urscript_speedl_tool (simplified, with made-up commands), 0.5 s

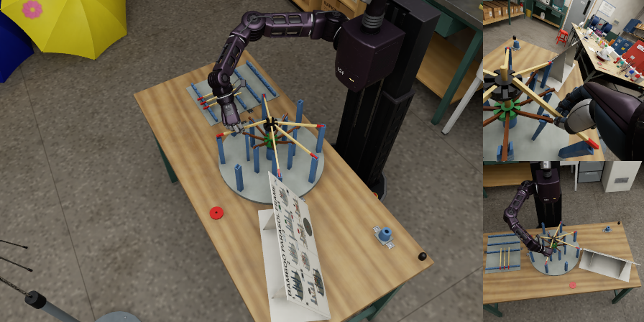R -65 1104 951, 26 96 6, 10 4 -99, 3, tips 13 31 104, 20 46 105, 6 47 105, -8 34 52, -18 34 46. Base. Camera 1310, -5 81 59, 100 6 0

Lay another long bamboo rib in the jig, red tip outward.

speedl(in_tool([0.001, 0.001, 0.022, 0.00, 0.00, 0.00]), a=5)
rq_move(255)
set_thumb([0.000, 0.000, 0.000])
set_index([0.000, 0.000, 0.000])
set_middle([0.000, 0.000, 0.000])
set_ring([0.000, 0.000, 0.000])
set_little([0.000, 0.000, 0.000])
set_base([0.000, 0.000, 0.000])
